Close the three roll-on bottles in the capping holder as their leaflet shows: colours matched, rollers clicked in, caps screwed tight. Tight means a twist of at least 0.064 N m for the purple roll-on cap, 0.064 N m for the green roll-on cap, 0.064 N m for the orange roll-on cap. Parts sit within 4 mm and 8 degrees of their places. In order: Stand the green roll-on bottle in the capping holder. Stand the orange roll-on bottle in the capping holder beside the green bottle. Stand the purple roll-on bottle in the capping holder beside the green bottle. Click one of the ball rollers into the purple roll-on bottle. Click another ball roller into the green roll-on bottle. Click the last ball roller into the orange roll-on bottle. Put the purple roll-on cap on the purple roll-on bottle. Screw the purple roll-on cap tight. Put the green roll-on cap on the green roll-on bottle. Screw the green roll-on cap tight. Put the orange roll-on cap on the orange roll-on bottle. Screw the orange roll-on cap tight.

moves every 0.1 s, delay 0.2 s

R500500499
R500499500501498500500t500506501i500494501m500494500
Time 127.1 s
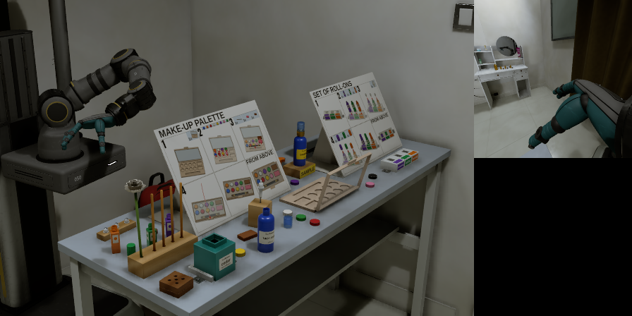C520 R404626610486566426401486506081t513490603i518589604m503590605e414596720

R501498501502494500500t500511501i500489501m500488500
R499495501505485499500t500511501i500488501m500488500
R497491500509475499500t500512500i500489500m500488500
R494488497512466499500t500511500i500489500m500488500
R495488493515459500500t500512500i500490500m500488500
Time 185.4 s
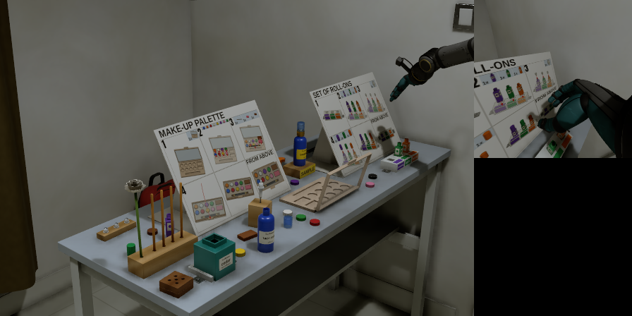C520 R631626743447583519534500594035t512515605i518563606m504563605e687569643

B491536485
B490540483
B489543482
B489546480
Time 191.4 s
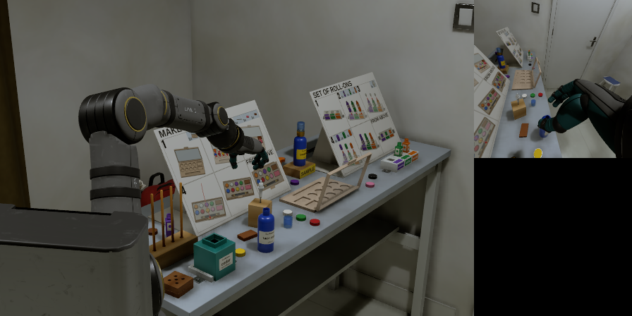C520 R506626581487583555597499524035t512515605i518563606m504563605e453569479

B500501499
B501505496
B503513491
B504523485
B506532479
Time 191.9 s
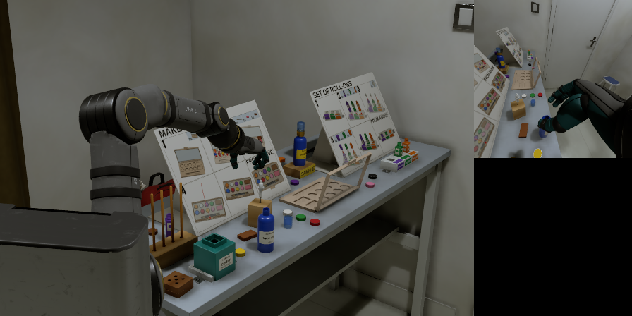C520 R506626581487583555597500523035t512515605i518563606m504563605e451569480

B508539474
B510546469
B511553464
B513560459
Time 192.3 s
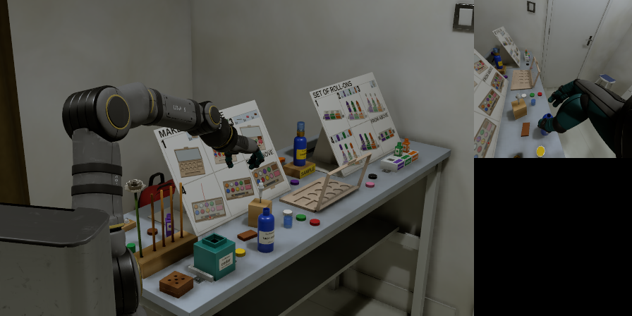C520 R503626582490583555598500518035t512515605i518563606m504563605e444569484

B514565456
B515569453
B516571451
B517573450
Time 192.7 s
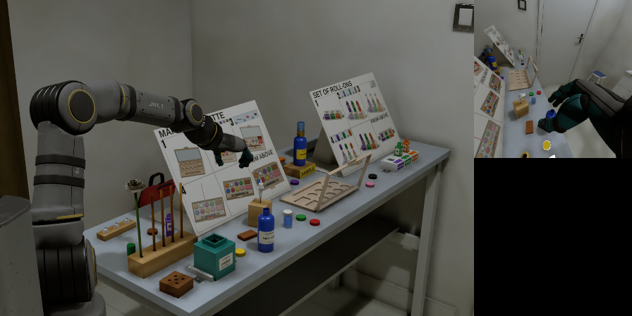C520 R496626585497583556600500506035t512515605i518563606m504563605e422569497

B517574449
B517575449
B517573450
B516571452
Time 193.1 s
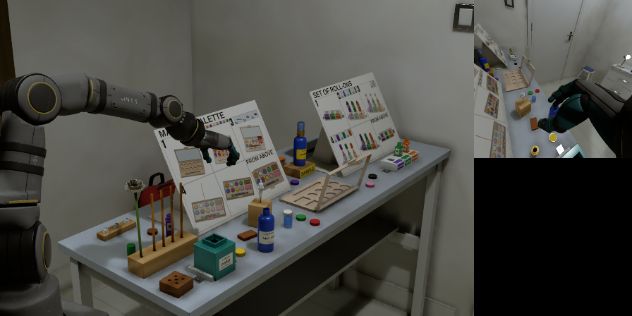C520 R490626589504583556600500493035t512515605i518563606m504563605e408569509

B515567454
B514562457
B513557461
B511551466
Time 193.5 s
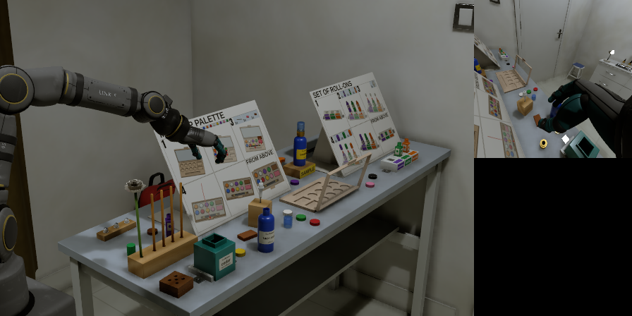C520 R483626595512583555598499480035t512515605i518563606m504563605e391569526

B509544470
B507536475
B505528481
B504519487
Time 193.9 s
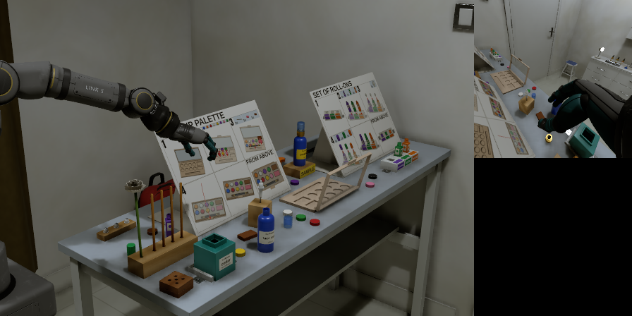C520 R479626600517583553595499470035t512515605i518563606m504563605e381569540

B502510493
hold
hold
hold
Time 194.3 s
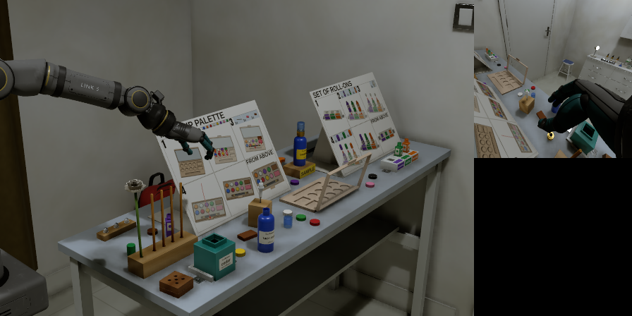C520 R477626601520583552594499466035t512515605i518563606m504563605e377569546

hold
R499503503500502500500
R495506505499506501500
R481513509496512502500
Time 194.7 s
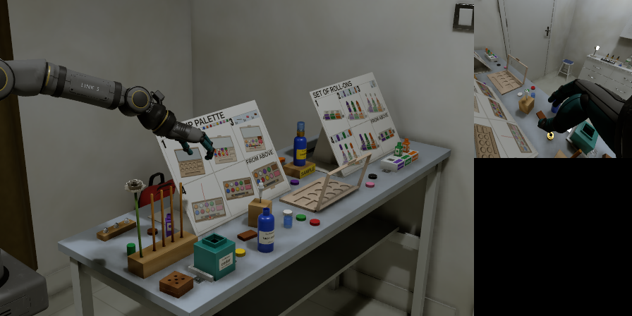C520 R477626601520583553594499466035t512515605i518563606m504563605e377569546

R467521510494520504500
R455532508495529503500
R450541503498537501500
R452550498503543496500
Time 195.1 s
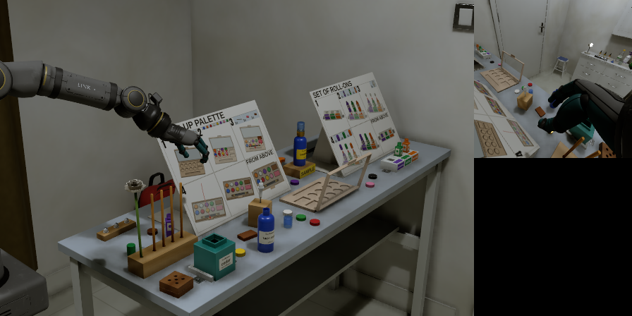C520 R471631603524585546588501453035t512515605i518563606m504563605e369573554

R457555493507545491500
R466557490508543486500
R474555488508538484500
R484545490506529486500
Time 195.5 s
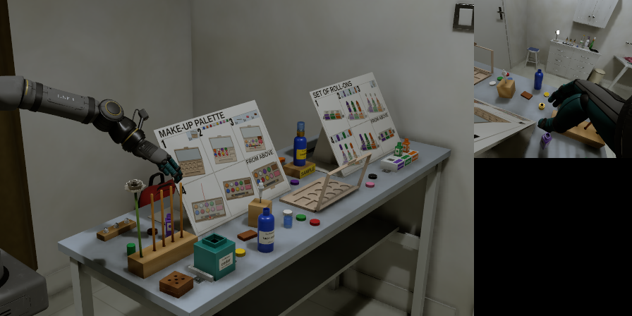C520 R457646603545583534559500420035t512515605i518563606m504563605e354587568

R491533492504520490500
R497519495502511495500
hold
hold
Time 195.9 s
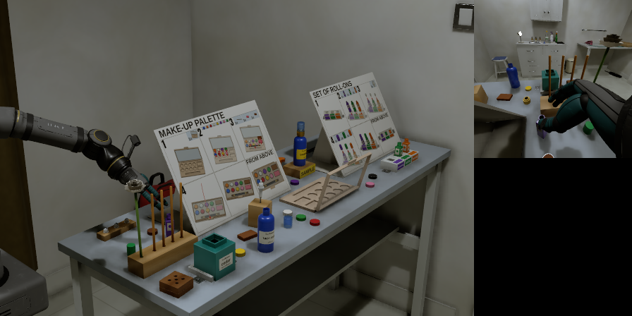C520 R452659600564573522533500406035t512515605i518563606m504563605e349600575

R501501499
hold
hold
hold
R502504500500501500500t500502500i500498500m500498500
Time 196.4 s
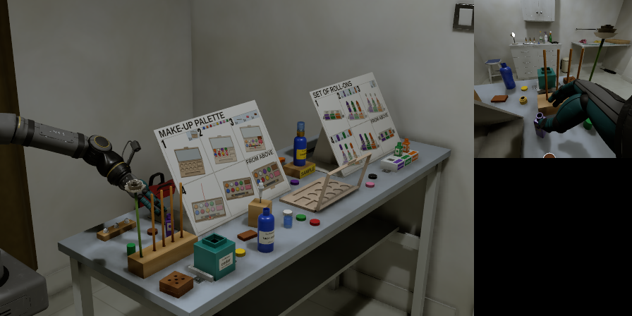C520 R452661599567572520529500404035t512515605i518563606m504563605e349602576

R504508501
R508517502
R510523503500501501500
R512526503
R511524503
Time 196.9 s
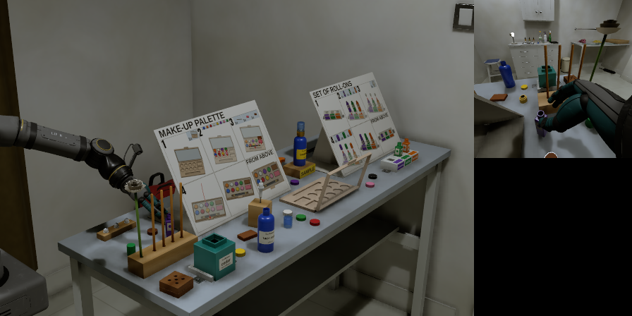C520 R453664599567572519528500404032t512517605i518562606m504562605e350604577

R509519502
R506514501501500500500
hold
R502504500
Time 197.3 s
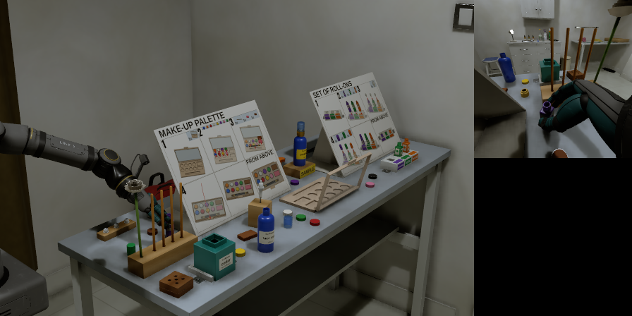C520 R457672600566572519527500404032t512517605i518561606m504561605e354609579

hold
Rt500504500i500496500m500497500
Rt500506500i500493500m500495500
Ri500493500
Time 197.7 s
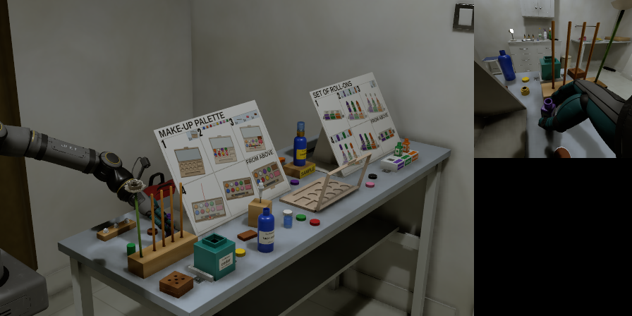C520 R457673601567572519527500404031t512517605i518561606m504561605e355610580

Rt500506499i500493499m500495500
Rt500505499i500493499m500495500
Rt500500499i500498500m500495500
Rt500499500m500497500
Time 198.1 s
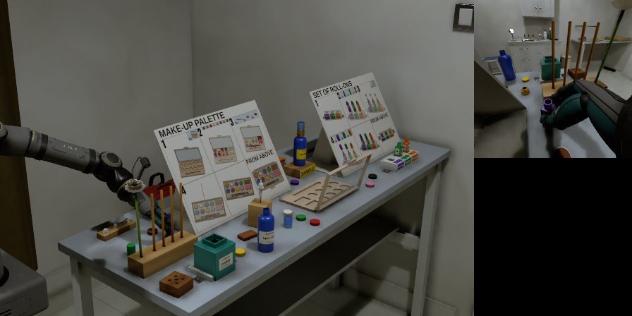C520 R457673601567572519527500404019t512523605i518554606m504555605e355610580

Rt501507498i500495498m500499499
Rt502514497i499492497m500499499
Rt502519494i499489496m500497498
Rt502517495m500496498
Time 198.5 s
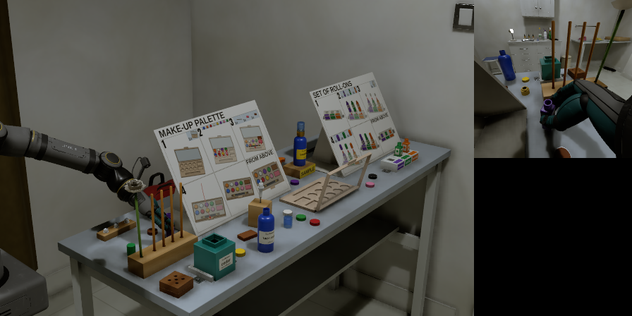C520 R457673601567572519527500404017t512523604i518552605m504554605e355610580

Rm500495498
hold
hold
R500493499500499500500
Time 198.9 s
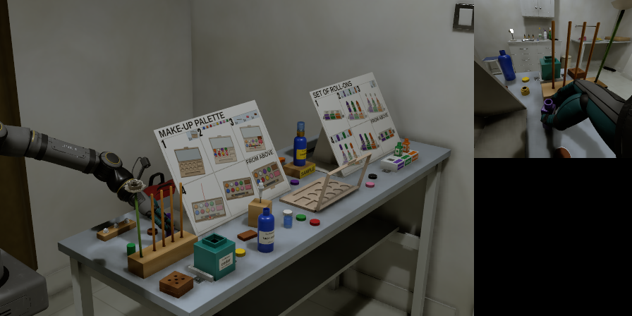C520 R457673601567572519527500404016t512524604i517553605m504553605e355610580

R499484499500497500500
R496467498500490500500
R495452497500483500500
R500438498500475500500
R510430501500469500500
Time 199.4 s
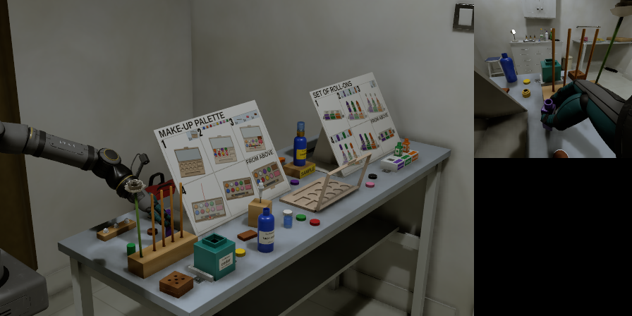C520 R456668601565572523533500405016t512524604i517553605m504553605e351604577

R521427506500464500500
R529427512500461500500
R535430517500459500500
R538434521500459500500
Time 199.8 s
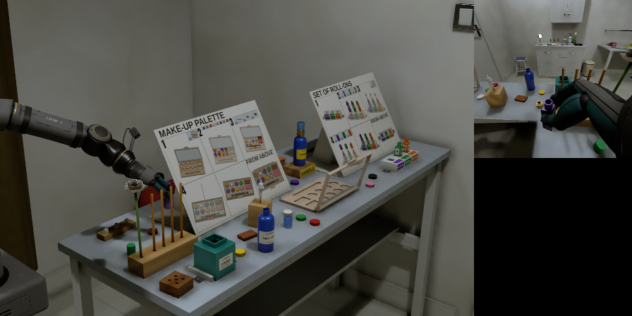C520 R459646602554572543562501422016t512524604i517553605m504553605e351585566

R537441523500462500500
R533448524501467499500
R528455523502473498500
R524464520502478498500
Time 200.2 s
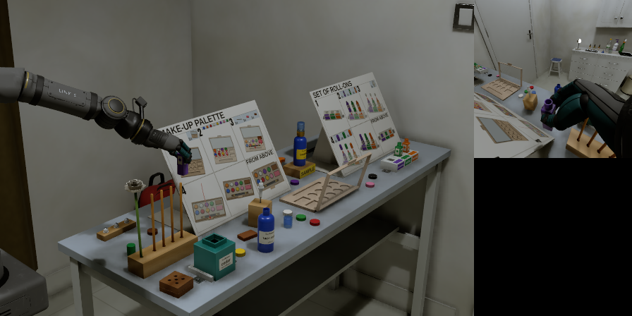C520 R469627610530573561589501455016t512524604i517553605m504553605e370570550

R519474516501484499500
R515483511501490500500
R509491507
hold
